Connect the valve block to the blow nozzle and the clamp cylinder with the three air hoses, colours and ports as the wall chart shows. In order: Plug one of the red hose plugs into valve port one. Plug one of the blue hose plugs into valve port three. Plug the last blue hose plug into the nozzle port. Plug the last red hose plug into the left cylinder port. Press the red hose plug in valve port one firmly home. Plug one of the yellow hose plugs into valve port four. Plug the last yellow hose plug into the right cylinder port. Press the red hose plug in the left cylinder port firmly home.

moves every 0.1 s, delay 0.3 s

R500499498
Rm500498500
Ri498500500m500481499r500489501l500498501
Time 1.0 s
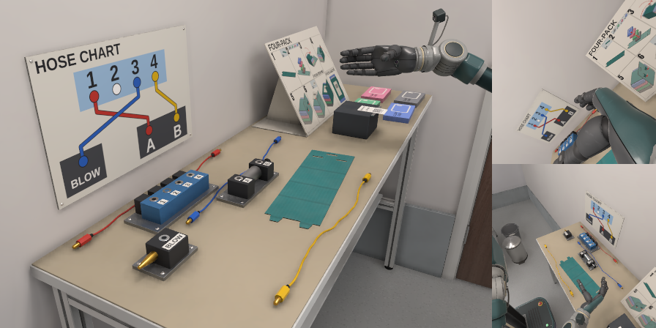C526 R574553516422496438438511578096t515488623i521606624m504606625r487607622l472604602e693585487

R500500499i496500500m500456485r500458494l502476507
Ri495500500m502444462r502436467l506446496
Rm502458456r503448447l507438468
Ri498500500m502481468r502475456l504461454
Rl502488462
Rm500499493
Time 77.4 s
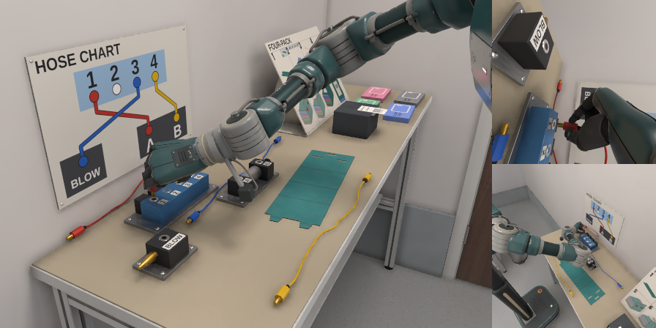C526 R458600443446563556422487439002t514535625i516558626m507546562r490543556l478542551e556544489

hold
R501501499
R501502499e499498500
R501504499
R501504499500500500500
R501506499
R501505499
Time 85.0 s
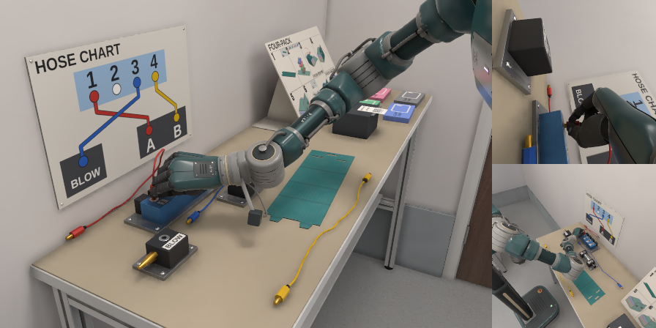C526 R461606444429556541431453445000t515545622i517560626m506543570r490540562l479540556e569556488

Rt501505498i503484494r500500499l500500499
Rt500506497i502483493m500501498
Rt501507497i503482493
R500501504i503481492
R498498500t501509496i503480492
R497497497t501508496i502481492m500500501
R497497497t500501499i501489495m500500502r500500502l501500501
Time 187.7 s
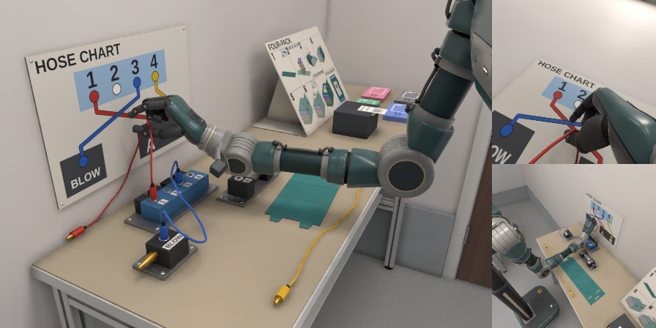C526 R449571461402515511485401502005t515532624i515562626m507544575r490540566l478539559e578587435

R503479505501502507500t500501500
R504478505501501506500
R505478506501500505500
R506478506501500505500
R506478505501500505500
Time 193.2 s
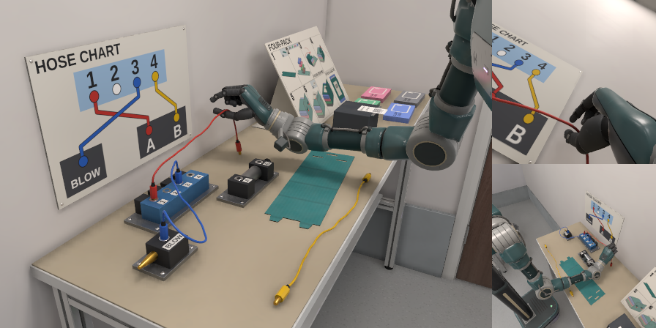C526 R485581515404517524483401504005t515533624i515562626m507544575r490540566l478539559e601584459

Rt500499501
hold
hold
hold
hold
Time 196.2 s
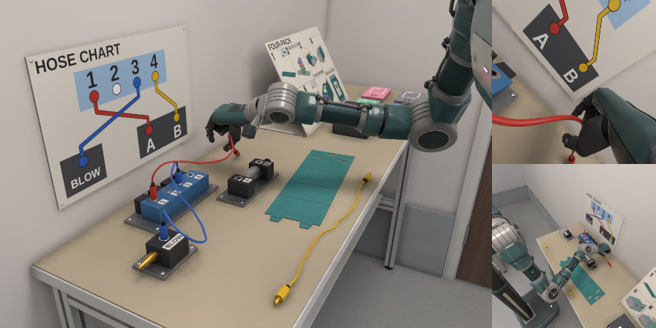C526 R487604505476589539415462536015t515526625i515569626m507544575r490540566l478539559e602579470

R506501503505506486500
R505502503505505486500
R503502504506505486500
R502504503506505486500
R500504502505505486500
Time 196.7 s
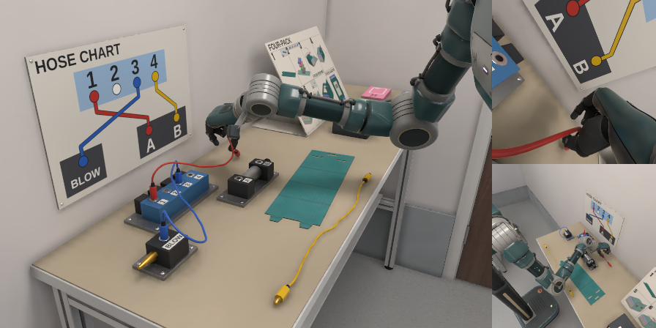C526 R489605506504590544412482543015t515526625i515569626m507544575r490540566l478539559e593578471

R500504502505504486500
R500502501504503491500
hold
R501499498500500499500
R501499499
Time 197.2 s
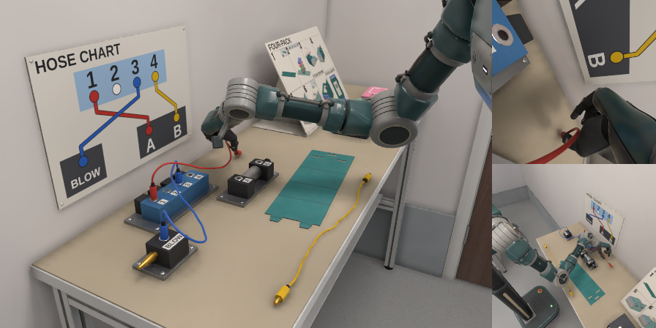C526 R490607509529581552413499550015t515526625i515569626m507544575r490540566l478539559e581576470

hold
hold
hold
R508506505500495501500
R515513512499490501500
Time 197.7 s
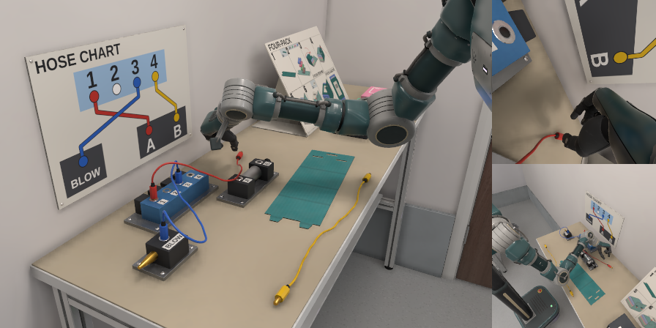C526 R490607509530580552413501550015t515526625i515569626m507544575r490540566l478539559e580576470

R520517516498488501500
R518516515497488502500
R512517511
R506515506
R502510502
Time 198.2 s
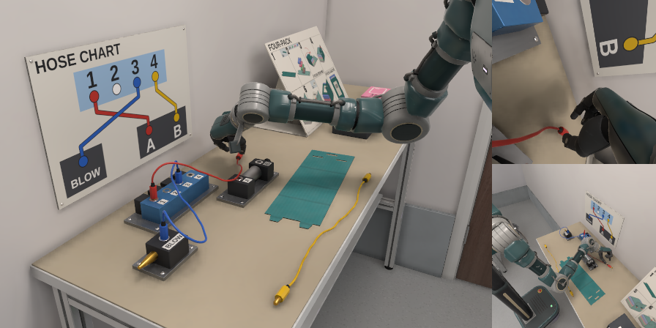C526 R496612514522581554408500538015t515526625i515569626m507544575r490540566l478539559e589575474

hold
R501500499500499500500
hold
hold
Ri499500500
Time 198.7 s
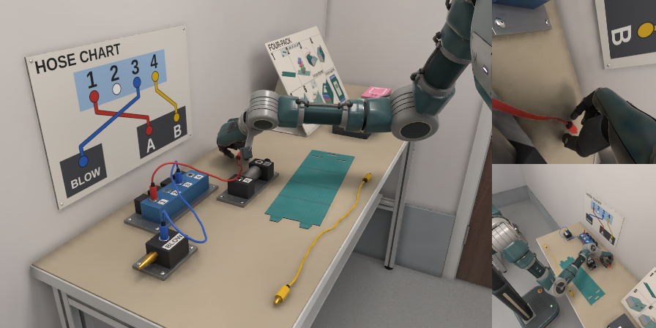C526 R498618517519582554406500534015t515526625i515568626m507544575r490540566l478539559e594575476

Rt500504500i500497500
Rt500506500i500495500
Ri500494500
Rt501505500i501493500
Rt500505500i501493500
Rt500505500i501492499
Rt500505500i501490499
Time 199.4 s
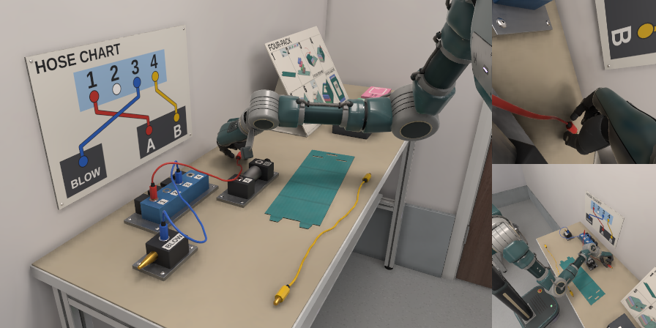C526 R497618517519582554406500533009t515530625i515566626m507544575r490540566l478539559e594575476

Ri501491499
Rt501508498i502489497m500500499r500500499
Rt501516494i503482493m500500497r500500497l501501498
Rt502523490i504476489
Rt502521491m500500497r500500497l501501497
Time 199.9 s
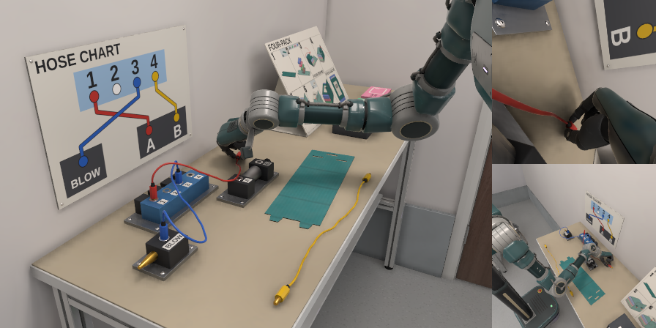C526 R497617517519582554406500533003t515535625i515561627m507544575r490540566l478539559e594575476

Rt502522491i503475489m500500497r500500497
Rt505521492i497476489m500500497r500500497l500500498
Rt510519493m500500497r500500497l500500498
Rt514521492i502477490m500500497r500500497l500500498
Rt513516495i503484495m500500497l500501498
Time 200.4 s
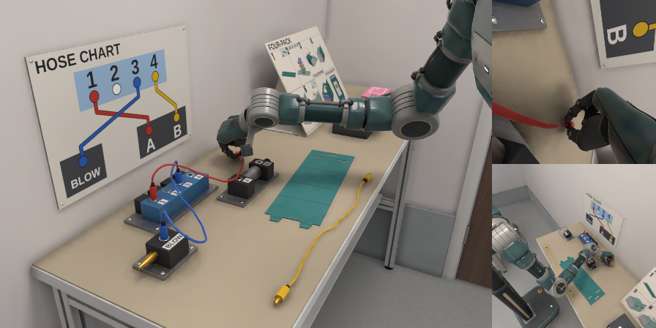C526 R497616518518582554406499534000t510539623i524557626m507544571r490540562l479540556e594575476

Rt510519494i503483494m500500497r500501497l500501498
Rt508521492i504480492m500500497l500501498
R501497499t507524491i504478491m500500497l500501498
R501493499m500501498r500501499
R501484499
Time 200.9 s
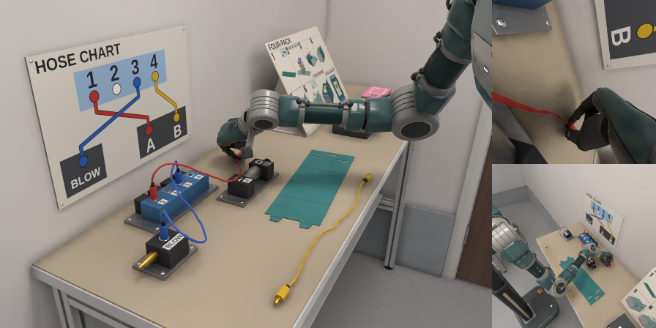C526 R498617517519582554406500533001t514535625i516558626m507544566r490540558l479541553e594575476

R501478499t503520492i503481492m500501499r499501499
R500484499t498510496i503487495r499502499
Rt498512495i503485494
Rt495499502i500499501m499498512r500498510l501497509
Ri497498500
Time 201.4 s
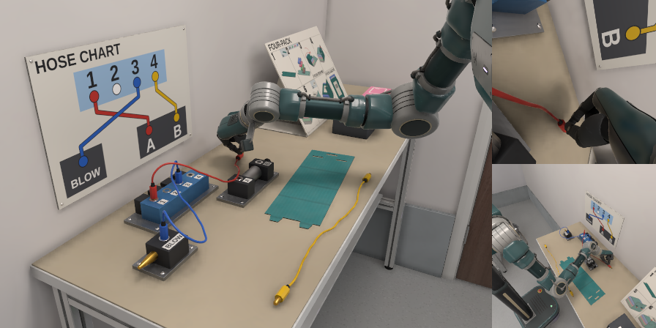C526 R498612517519582554406500533000t520544622i517552624m507545563r490542556l478542551e595574477

Rt496493501i496503500m500500507r500499506l500499505
R501499498500498500500t498489500i498510500m500501503r500500502l500500502
R502500497500495500500t499485500i498515500r500500501
R502500497500494500500e509495508
R502501498500493500500t500493500
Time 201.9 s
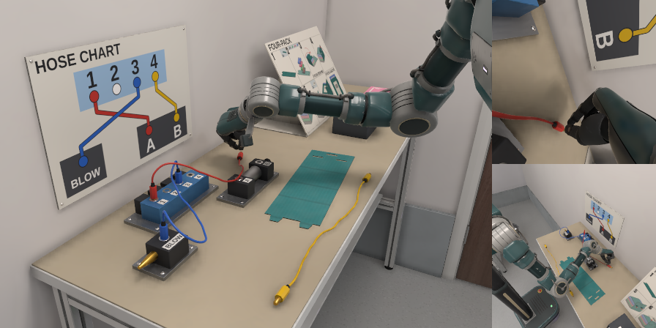C526 R498610517519582554406500533000t516540625i517554626m506543573r490540565l479539559e594574478

R502500498500492500500
R502501497500492500500
R502501496500491500500
R502502496500490500500
R502501497500493500500
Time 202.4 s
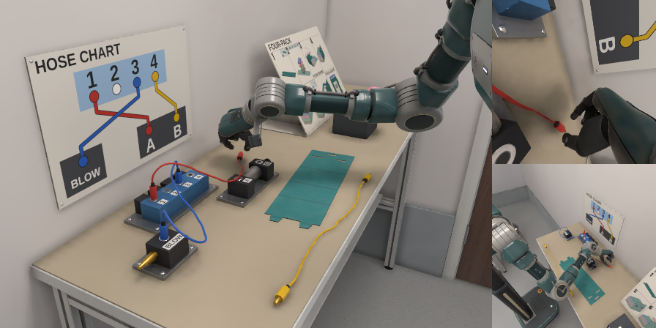C526 R498611516513582556403500523015t515526625i515568626m506544575r490540566l479539560e598572481

R502502498500497500500
R501508500
R501514502
R501516502
R502512502
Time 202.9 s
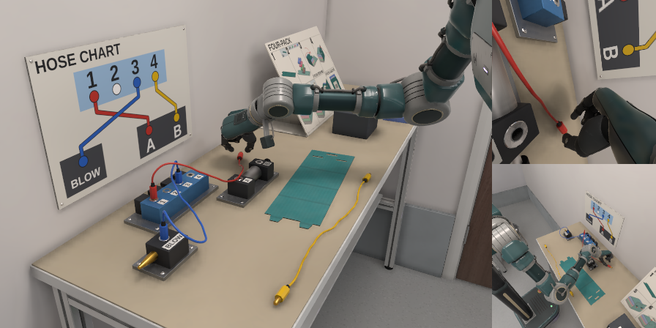C526 R498612515506582557401500510016t515525625i515568626m506544575r490540566l479539560e602569484

R501507500
hold
R501503500500500500500
Ri501500500
R502503500
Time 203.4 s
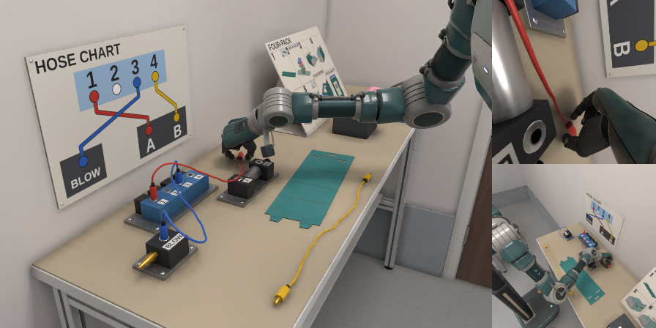C526 R498618516506582557400500510015t515525625i515568626m506544575r490540566l479539560e602571482

R503502499500500502500
R503501499500500503500t500504500i500496500
Rt501506500i500494500
R502501499500500501500
Rt502506500i501494500
Rt502507500i501494500
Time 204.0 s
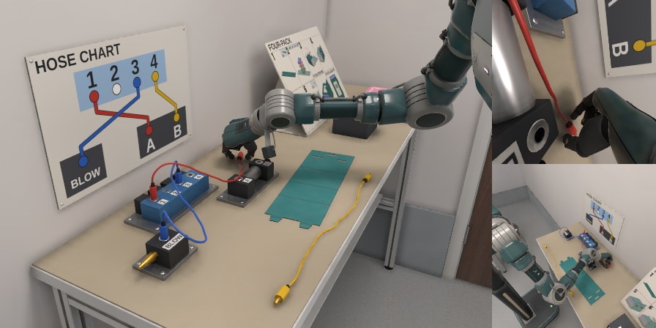C526 R499618516504582557401497510015t514526624i515568626m506544575r490540566l479539560e603571482

Ri501493500
Rt502507499i501492499
Rt501508499i501491499
R502502500t501506499i501493498
Rt502513496i502485495m500500498r500500498l500501498
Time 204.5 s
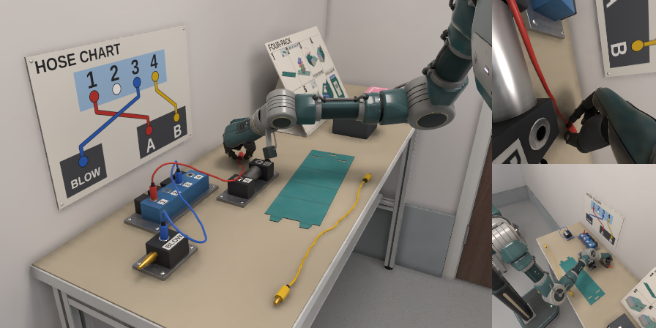C526 R499618516503582557401496510006t514531625i516560626m506544574r490540566l479539560e604571482

Rt503520492i504478490m500500497r500500497l501500497
Rt504523491i505475489l501501497
Ri505474489m500500497r500500497l501501497
Rm500500497r500500497
Rm500500497l500500498
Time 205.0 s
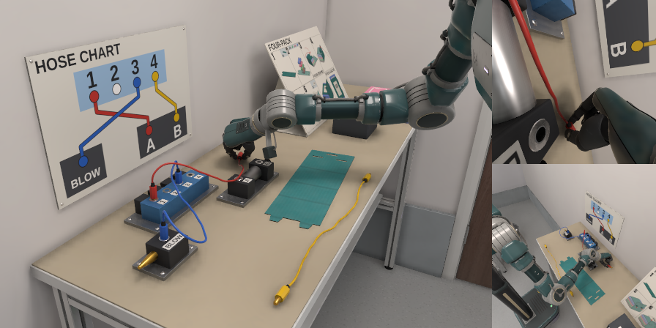C526 R498618516502582557401496510001t514535625i516558627m506544573r490540564l479539558e604571482

Rm500500497r500500497l500500498
hold
Rt503522492m500500497r500501497l500501498
hold
Rm500500497r500501498l500501498
hold
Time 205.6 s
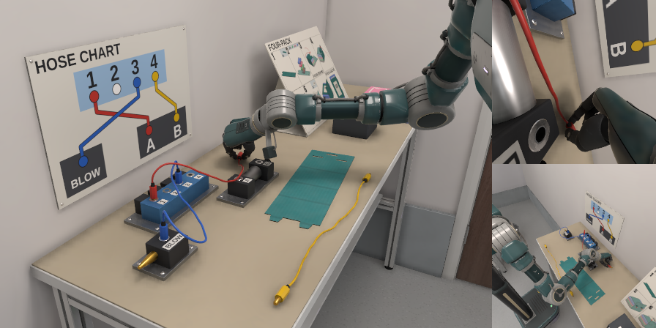C526 R498618516502582557401496510001t514535624i516558627m506544568r490540559l479540554e604571482

R503498499m500500497r500501499l500501499
R503493499
R501483500
R500477499t503516495i503481493m500501499r500501499
R500483498t502511497i502486495
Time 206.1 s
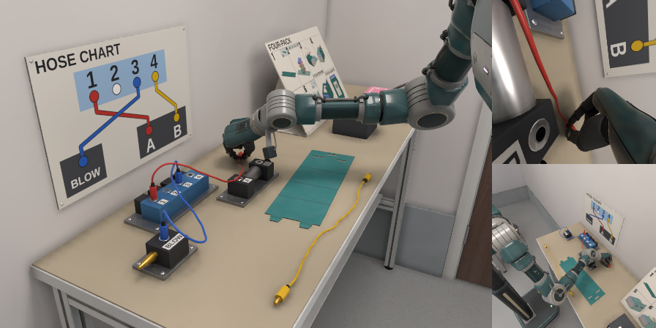C526 R499618516502582557401496510001t513535624i516558626m506544564r490541557l478541551e604571482

Rt503511497r499501499
hold
hold
R500499499
R501497499499500500500t502514496i502485495
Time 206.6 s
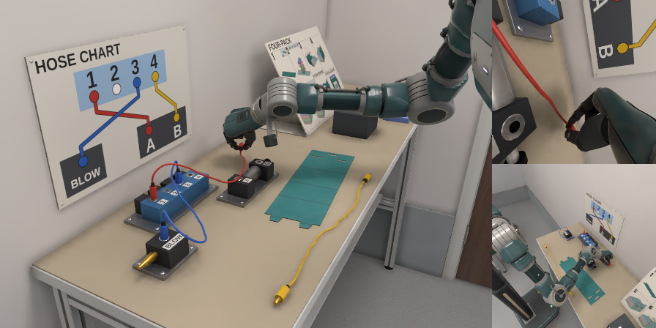C526 R499611516503582557401497510002t514534625i516557626m506545562r490542556l478542551e604569484

R503486500494502501500t502517495i503483494
R505474501488505501500
R506468501484506502500t503519494i504481493
R506468500483506502500
R507468499483506502500t503516495i502482493
